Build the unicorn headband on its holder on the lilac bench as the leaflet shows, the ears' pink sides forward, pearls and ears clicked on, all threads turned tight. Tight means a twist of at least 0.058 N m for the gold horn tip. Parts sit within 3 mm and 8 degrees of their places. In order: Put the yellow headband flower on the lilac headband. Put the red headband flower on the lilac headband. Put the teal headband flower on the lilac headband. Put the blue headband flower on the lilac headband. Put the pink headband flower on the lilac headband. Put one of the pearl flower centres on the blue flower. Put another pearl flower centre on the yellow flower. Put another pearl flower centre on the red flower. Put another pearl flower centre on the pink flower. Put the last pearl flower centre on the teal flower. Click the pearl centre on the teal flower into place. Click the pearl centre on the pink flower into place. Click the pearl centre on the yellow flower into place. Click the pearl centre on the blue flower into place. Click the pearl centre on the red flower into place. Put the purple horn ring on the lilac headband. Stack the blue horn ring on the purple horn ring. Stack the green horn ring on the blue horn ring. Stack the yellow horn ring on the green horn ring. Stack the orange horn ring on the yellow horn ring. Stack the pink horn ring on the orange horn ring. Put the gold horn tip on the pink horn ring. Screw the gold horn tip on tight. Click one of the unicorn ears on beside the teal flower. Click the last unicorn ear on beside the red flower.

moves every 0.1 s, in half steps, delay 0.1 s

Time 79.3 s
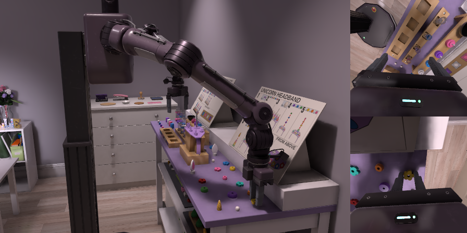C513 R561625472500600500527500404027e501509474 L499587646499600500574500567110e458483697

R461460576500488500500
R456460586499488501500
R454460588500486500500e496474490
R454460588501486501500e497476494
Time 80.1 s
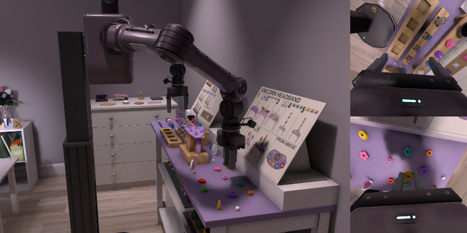C513 R544608507501600500544500410027e495499466 L499587646499600500574500567110e458483697

R454460588500486503500
R454460588499486501500
R455460587500486500500e534488537
R455460587500486500500
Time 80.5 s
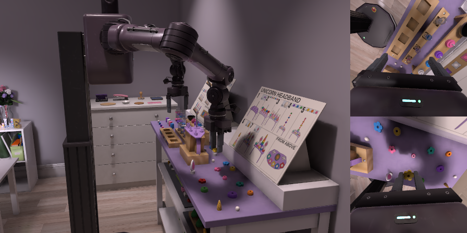C513 R535599527500600500554500416027e499497470 L499587646499600500574500567110e458483697

R455460587500486500500
R455460587500488500500
R455460587501488501500e542478564
R455460587501486501500e542454576 Le503498497
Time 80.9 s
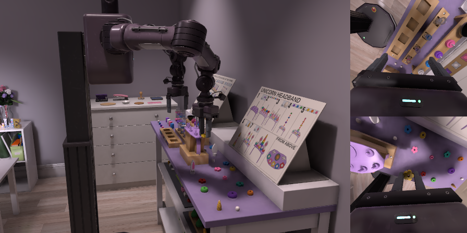C513 R525590546501600500562499422027e507495480 L499587646499600500574500567110e458483697

R455460587500486500500e539450587
R454460586500486500500e530450586
R455462581501488501500e522454586
R461470570500490500500e515462579
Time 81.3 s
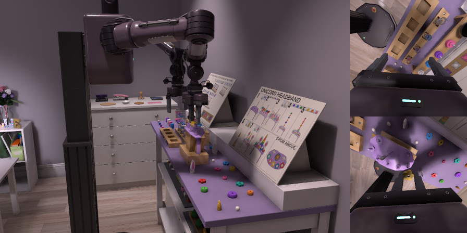C513 R516581566500600500570500429027e515484498 L499587646499600500574501567110e458483697

R474492548500492500500e508474563
R485512525e505494536
R494512508503498500500e502504511
hold
